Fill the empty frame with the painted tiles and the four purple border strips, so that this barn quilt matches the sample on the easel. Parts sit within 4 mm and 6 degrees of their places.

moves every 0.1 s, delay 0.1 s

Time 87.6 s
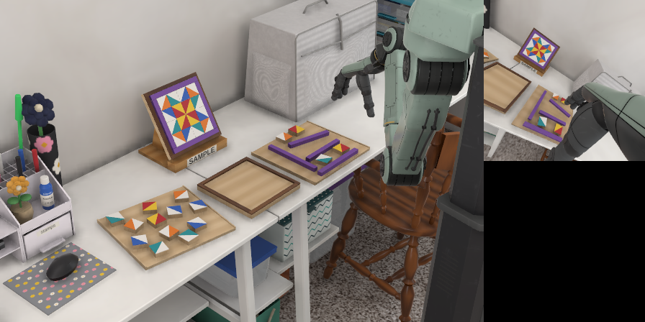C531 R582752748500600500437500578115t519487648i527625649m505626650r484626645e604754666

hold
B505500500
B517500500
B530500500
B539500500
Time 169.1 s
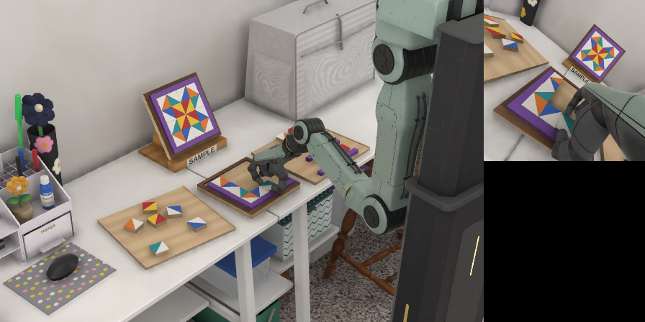C531 R521809722500600500426500567020t522529628i523583631m508554576r486551567e590766633

Rt501502499i500496498
Rt500501500i500499500
Rt500499500i500501500
hold
Rt500498500i500501500
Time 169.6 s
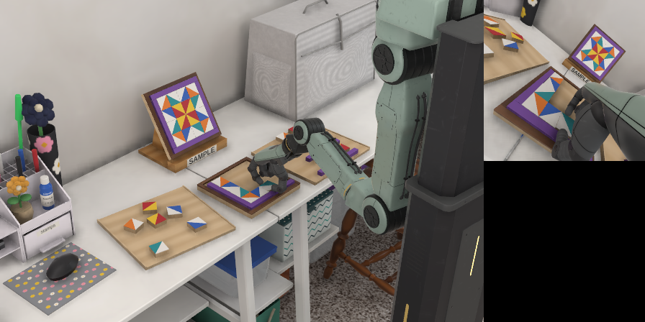C531 R521809722500600500426500567021t522529628i523583631m508554576r486551567e590766632

Ri500502500
Rt500495501i500504500
Rt500495501
Rt500495501
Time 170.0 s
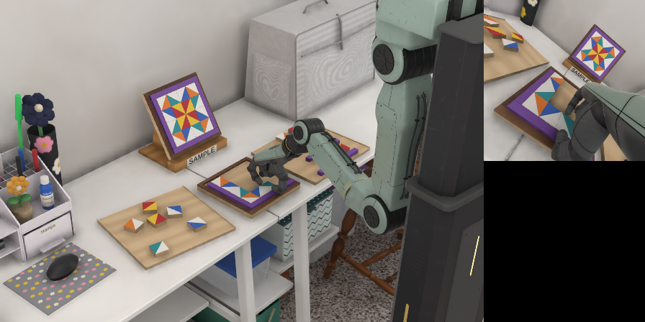C531 R521809722500600500426500567024t522528628i523586631m508554576r486551567e590766632

Rt500496501
hold
R500496500
R501492500
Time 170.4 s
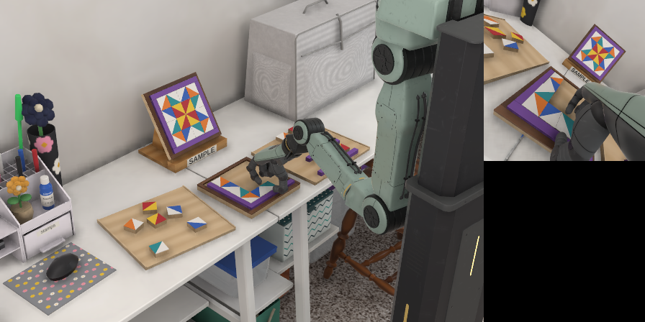C531 R521809722500600500426500567029t522523629i523588631m508554576r486551567e590766633

R502488502500502500500t500501500m500499504r500499503
R505487505500504500500t500503499i499500499m500498508r500499506
R513488513500510500500m500498509r500499507
R522491522500517500500m500499508r501499507
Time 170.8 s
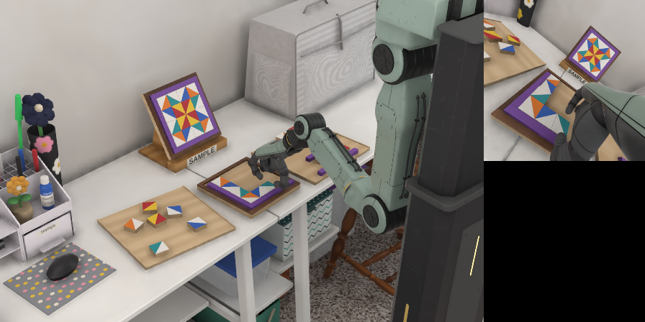C531 R522805723500600500428500569028t522524629i523588631m508553580r486550570e590766633

R531494532500524500500m500500506r501499506
R539497539500530500500r500499504
R544499543500533500500r500499503
R545499545501535499500
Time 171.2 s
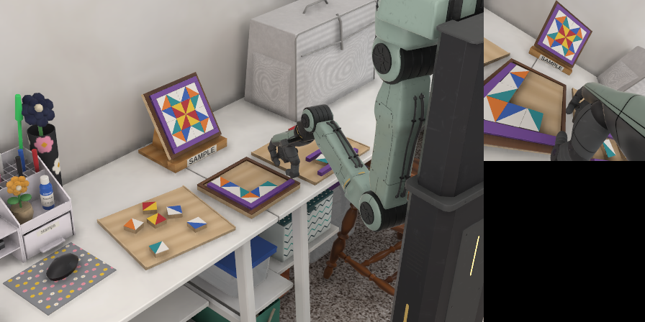C531 R538802738499600499462500592026t522525628i522588630m508552589r486549579e588766638

R546500546501536498500
R546500546501535499500
R546502546501535499500
R545504545500535499500m500500501
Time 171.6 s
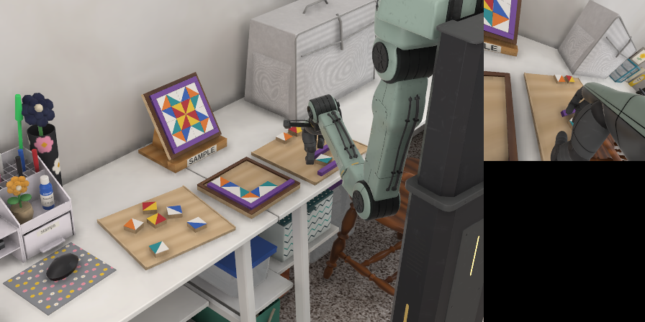C531 R558802759499600500515501599026t522525628i522588630m508552589r487548580e584764651

R544506543500534499500
R541508540501532498500
R532510533501526498500
R523509524501519499500
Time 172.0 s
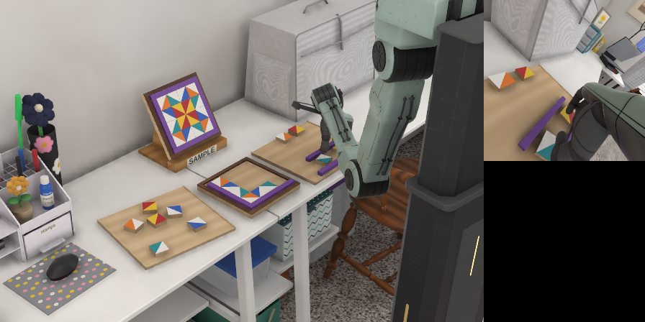C531 R575805775499600499556501583026t522525628i522588630m508552590r487548580e582761666

R514507514500511499500
R507505506500505499500
R502502502
hold
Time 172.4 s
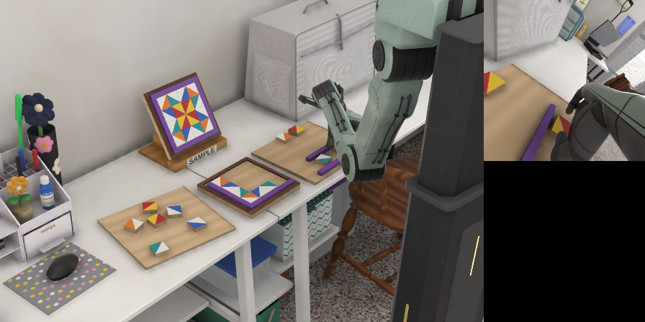C531 R582808783499600500571501570026t522525628i522588630m508552590r487548580e581757675

hold
hold
hold
R500504500
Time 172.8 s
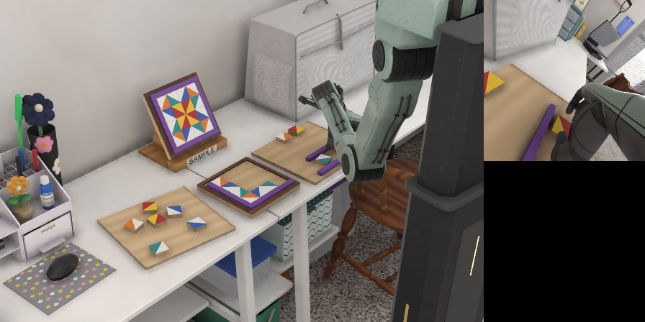C531 R582808783500600500571500570026t522525628i522588630m508552590r487548580e581757675

R499508499
R499510499
R500508500
R500504500
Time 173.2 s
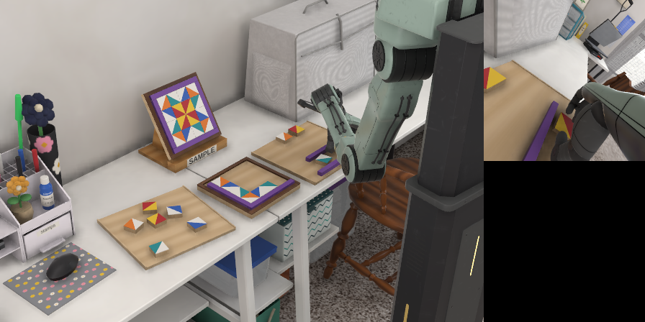C531 R581812783500600500571500570026t522525628i522588630m508552590r487548580e581757674

R500501500
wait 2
Rt501503501i501496500
Rt501504501i501495500
Ri501495500
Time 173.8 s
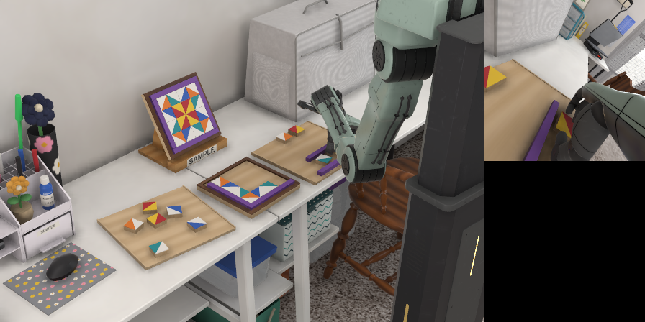C531 R581812783500600500571500570025t522526628i522587630m508552590r487548580e581757674

Rt500503500i500495500
Ri500498500
Rt500500499m500500499r500500499
Rt500502498i500497498m500500496r500500497
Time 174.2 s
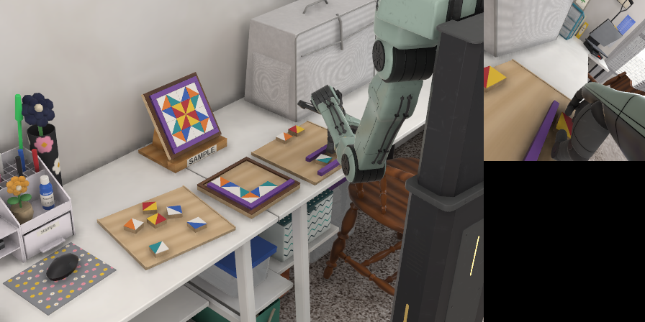C531 R581812783500600500571500570020t522529629i523582631m508552590r487548580e581757674

Rr500500496
R500497500t501504499i501495499m500500496r500500496
R500491500t500504499i501494499m500500496r500500497
R499483499m500500496r500500497
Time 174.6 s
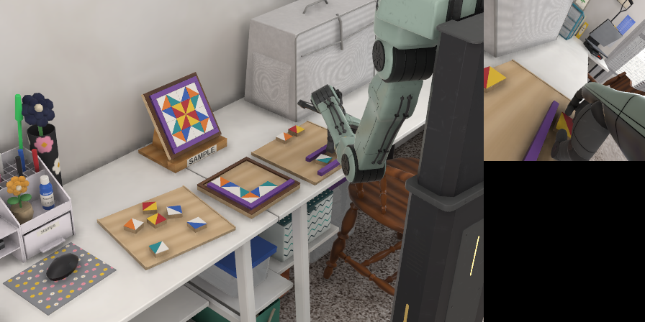C531 R581811783500600500571500570020t523529629i523582631m508552585r487548575e581757674

R497477498m500500496r500500497
R491477493
R483481487m500500496r500501497
R473486479
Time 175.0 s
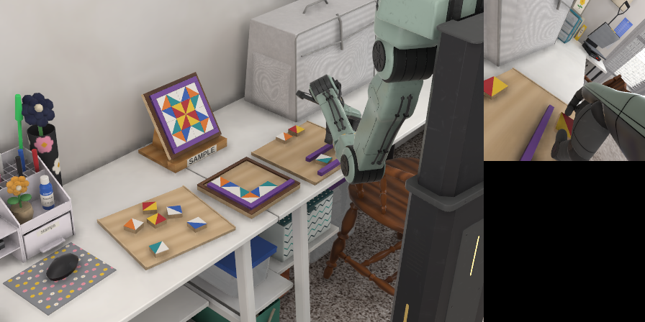C531 R579802780500600500571500570019t523529629i523582631m508552580r487549572e580758674

R463491471500499500500m500500497r500501497
R457495466m500501498r500501498
R453499463499499500500
R452501463499499500500m500501499r500502499
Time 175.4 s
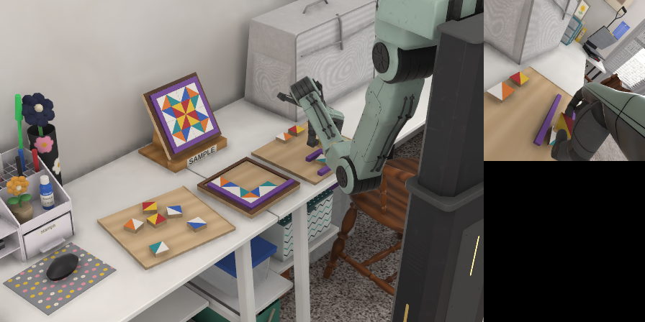C531 R559798765500600501570499571020t523529629i523582631m508553577r487550569e576761664

R452501463499499500500
R452500462
R451500462499499501500
R451502463
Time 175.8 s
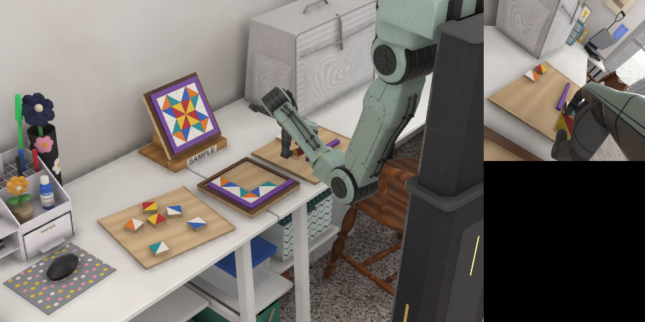C531 R539798748500600501569499572020t523529629i523582631m508554576r487552568e572762657

R451504462499499500500
R452506463499499500500
R454509465499498501500
R460510469
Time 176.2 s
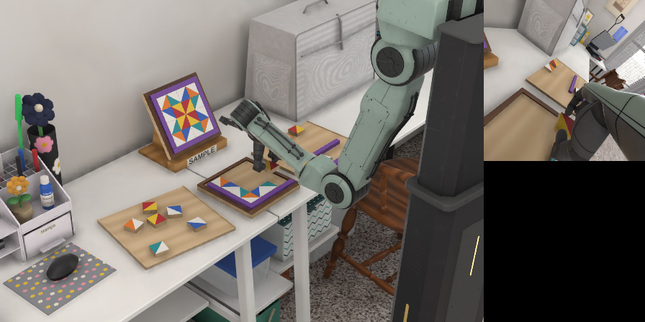C531 R520800733501600501568499573020t523529629i523582631m508554576r487552568e567761654

R468510476
R478509484
R488507491
R495504496
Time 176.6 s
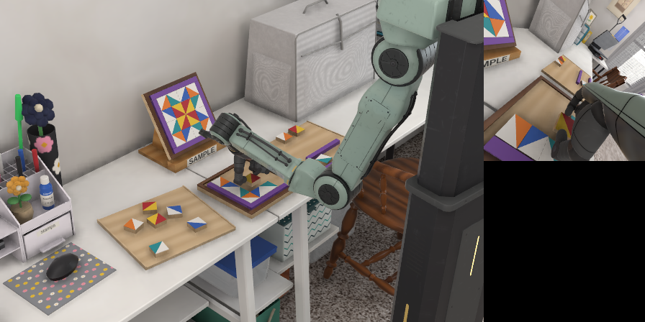C531 R508804724500600501568499574020t523529629i523582631m508554576r487552568e562760652

hold
hold
R500500501
hold
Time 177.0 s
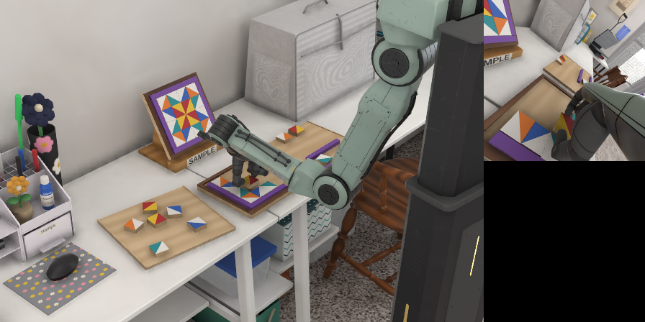C531 R508805723500600500568500574020t523529629i523582631m508554576r487552568e562760652

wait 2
R500501500
R500503501
R500505501
R500505501
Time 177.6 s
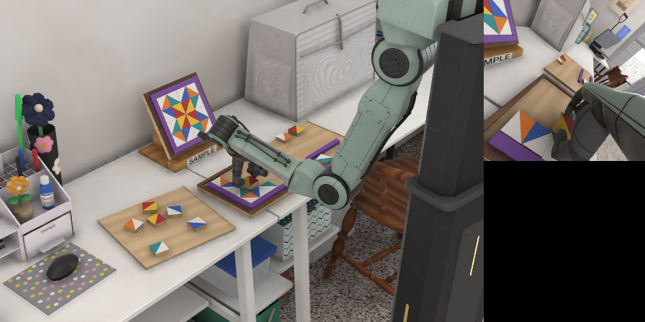C531 R507806724500600500567500574020t523529629i523582631m508554576r487552568e562760652

R500505500
R500505500
R500506500
R500506500
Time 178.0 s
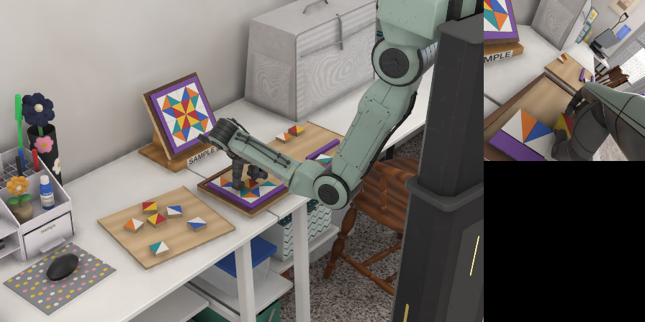C531 R507809724500600500568500574020t523529629i523582631m508554576r487552568e562761652

R500504498
R500502495
hold
hold
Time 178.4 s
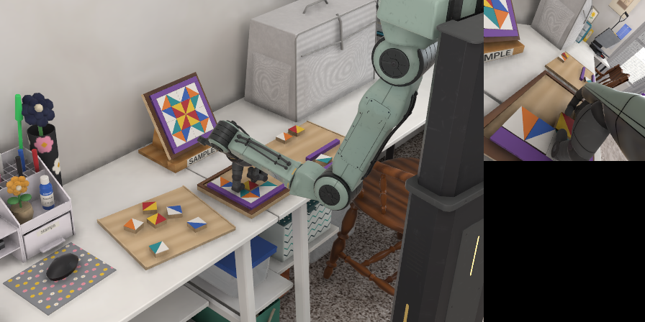C531 R507809723500600500568500574020t523529629i523582631m508554576r487552568e562761652

hold
Rt500502499i501496498
Rt500501500i500499500
Rt500499500i500501500
hold
Rt500498500i500501500
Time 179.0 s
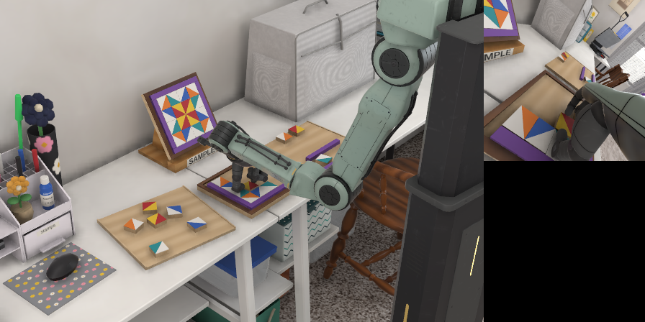C531 R507809723500600500568500574020t523529628i523583631m508554576r487552568e562761652

Rt500497501i500502500
Rt499494501i499504500
Rt499494501
Rt500494501
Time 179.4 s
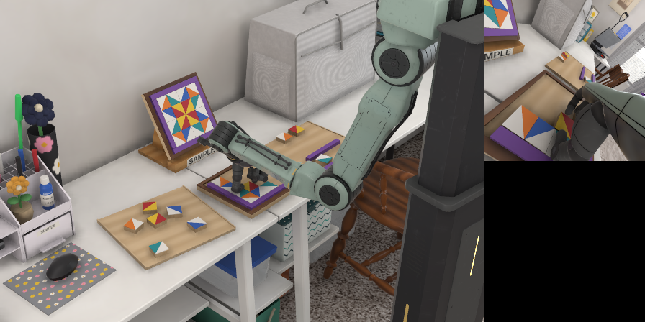C531 R507809723500600500568500574026t522525628i522587631m508554576r487552568e562761652

hold
R500499499t500497501
R500495499
R499491499
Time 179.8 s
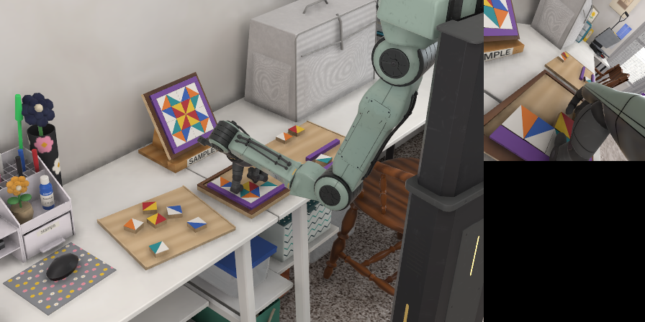C531 R508809722500600500568500574030t522521629i522587631m508554576r487552568e562761651

R497487499500499500500t500502500m500499505r500498505
R492487496500495500500t500504499i500500499m500500507r500497508
R483489490500489500500m500500507r500497508
R473492484500483499500t500502500m500500507r500499506
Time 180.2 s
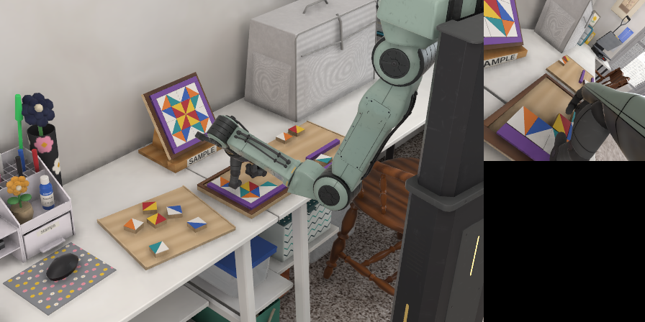C531 R505804721500600500563500577027t522524629i522587631m508553582r487549574e562761651

R464495478500477500500m500499506r500500504
R457497474500472500500m500499505
R454499472500469500500
R452500471500468501500
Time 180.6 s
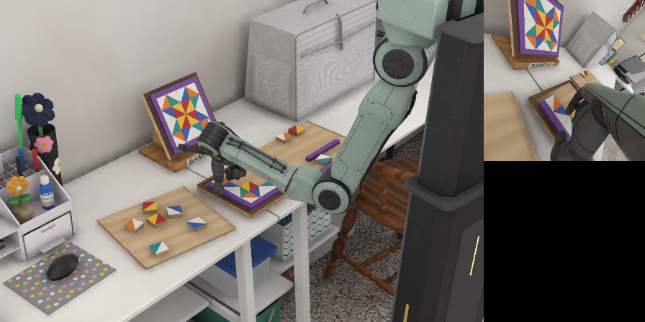C531 R486802709501600500524499597025t522525629i522587630m508552589r487549579e560761646

R451501471499468501500
R451501471499468501500
R451503471499468501500
R451505471500469502500
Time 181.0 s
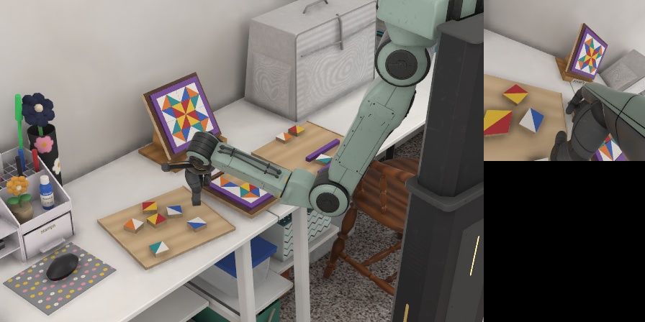C531 R464803696502600500476500597025t522525629i522587630m508552589r487549579e556760644

R453507472500470502500
R459509475499473501500
R468509481499478501500
R478509487499485501500
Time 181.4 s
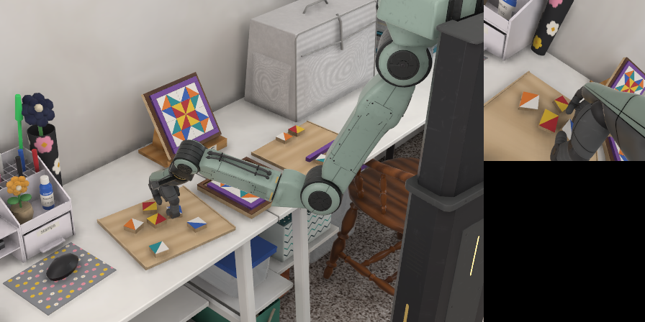C531 R446806685501600501439500580025t522525629i522587630m508552589r487549579e551758644

R488507493499492502500
R495504498
R499502500500499501500
hold
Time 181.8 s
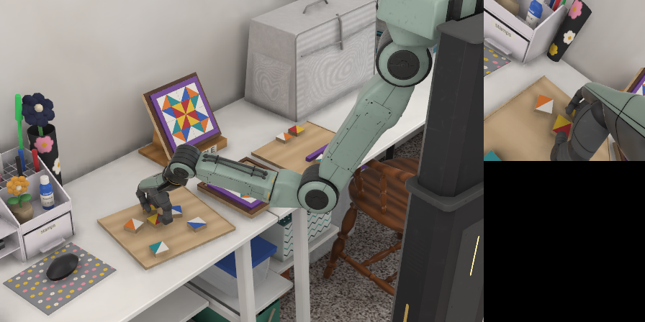C531 R443808683500600500434500575025t522525629i522587630m508552589r487549579e550757644

hold
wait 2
R500504500
R500509501
R501510501
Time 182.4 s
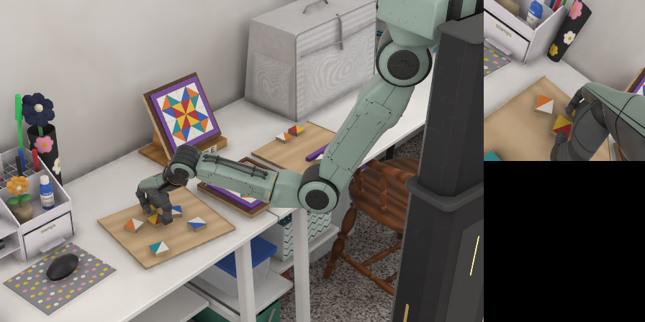C531 R443809683500600500433500575025t522525629i522587630m508552589r487549579e550758644

R501508500
hold
hold
R500500500
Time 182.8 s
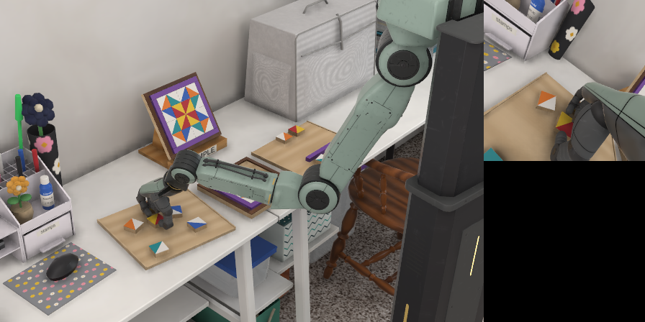C531 R443812683500600500433500575025t522525629i522587630m508552589r487549579e550758644

hold
Rt500502500i500498500
Rt500505500i501495500
hold
Rt500504500i501495500
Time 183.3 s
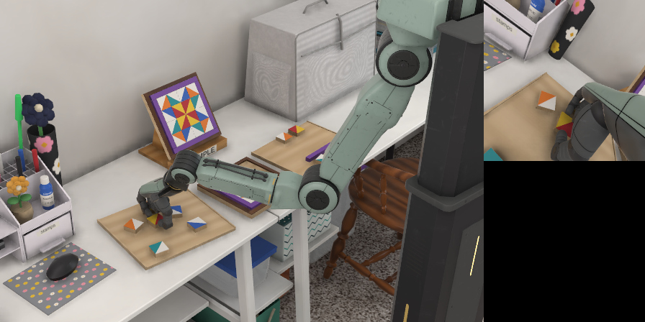C531 R443812683500600500433500575020t522529629i523584631m508552589r487549579e550758644

Rt500499499i500499499
Rt500501499i500497499m500500498r500500499
R500499500m500499496r500500496
R500494500t500503499i500497499
R500487500t501504499i501496499m500500496r500500496
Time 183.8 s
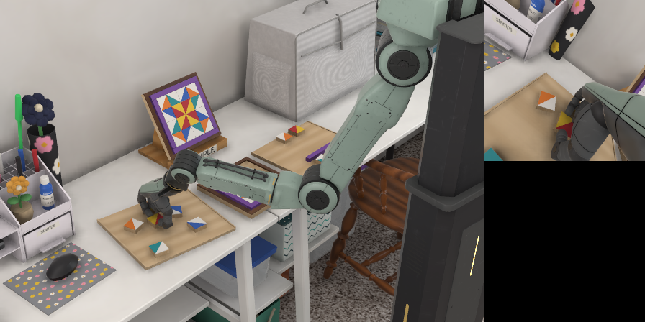C531 R443812683500600500433500575019t522529629i523582630m508552587r487549577e550758644

R502480502500501500500i501495499m500500496r500500497
R506476504500504500500t500504499m500500496r500500497
R514478511500510500500m500500496r500501497
R523483519500517499500t500505498m500500496r500501497
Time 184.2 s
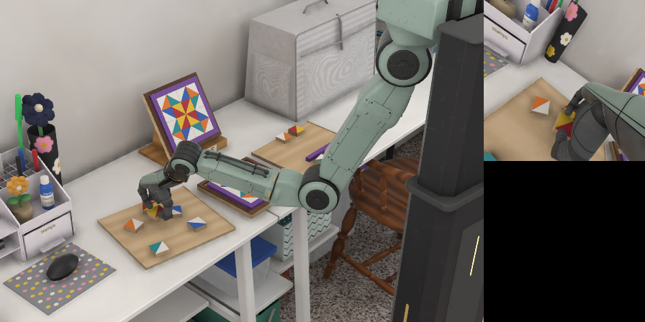C531 R445803684499600500437499578019t523529629i523582631m508551582r487549573e551758644

R534489528499525499500
R544494536500532500500m500501497r500501497
R550498541500536499500
R552500542500538499500
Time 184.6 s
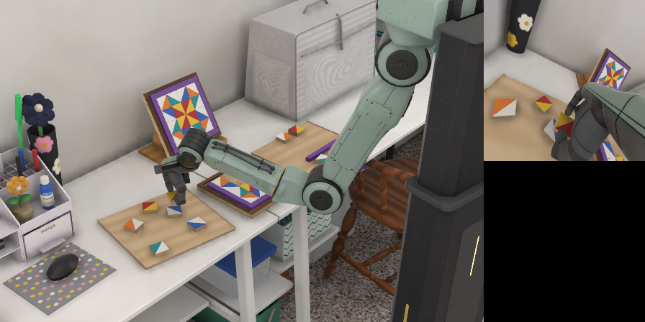C531 R458799696499600500467500594019t523529629i523582631m508552578r487550570e554759645

R552502543500539499500t500504499m500502499r500501499
R552504542501539499500
R550507541501537498500
R547509539500534498500
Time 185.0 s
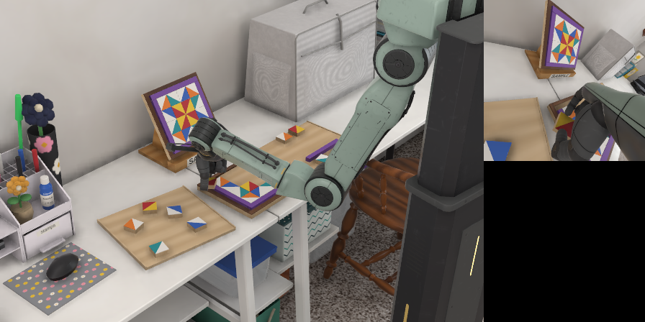C531 R484800716499600500531501595020t523529629i523582631m508554576r487551568e555759651

R539510532500529499500
R529510524501522499500
R518508514501513499500
R509505506500506499500
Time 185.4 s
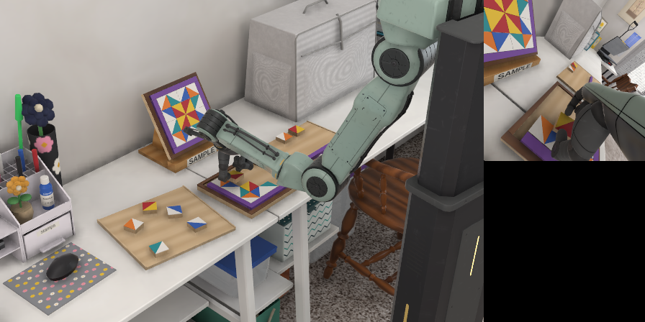C531 R498803728499600500563501578020t523529629i523582631m508554576r487551568e554757656

R503503502
R500501501
hold
hold
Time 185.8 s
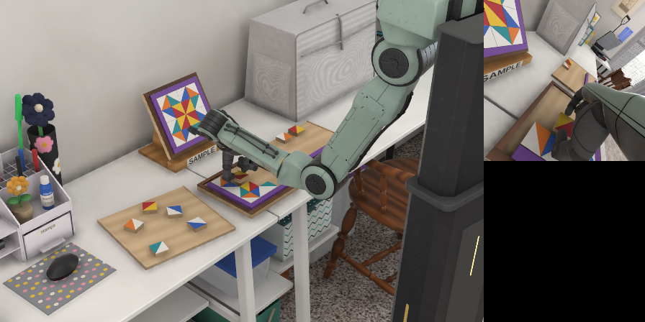C531 R500805730500600500567500574020t523529629i523582631m508554576r487551568e554757658

hold
R500501500500501500500
R499503500
R499504501500501500500
R499505501
